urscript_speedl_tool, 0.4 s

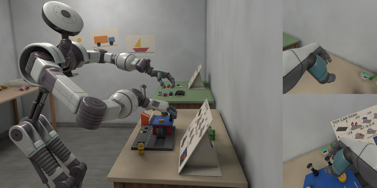R 156 460 1643, 51 65 56, 76 -4 -64, 38, tips 21 29 153, 30 87 154, 6 87 154. L 183 348 2011, 33 71 -63, -89 0 -46, 50, tips 21 -23 153, 30 -93 155, 6 -93 155. Base. Camera 601, -1 20 98, 100 4 0

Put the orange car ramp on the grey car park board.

speedl(in_tool([0.079, -0.046, -0.107, 0.06, -0.02, -0.05]), a=5) # right
rq_move(139) # right
set_thumb([0.000, -0.024, 0.000]) # right
set_index([0.000, 0.026, 0.000]) # right
set_middle([0.000, 0.026, 0.000]) # right
speedl(in_tool([-0.083, -0.090, -0.081, 0.19, -0.10, -0.20]), a=5) # left
rq_move(149) # left
set_thumb([0.000, 0.000, 0.000]) # left
set_index([0.000, 0.000, 0.000]) # left
set_middle([0.000, 0.000, 0.000]) # left
set_base([0.000, 0.000, 0.000])
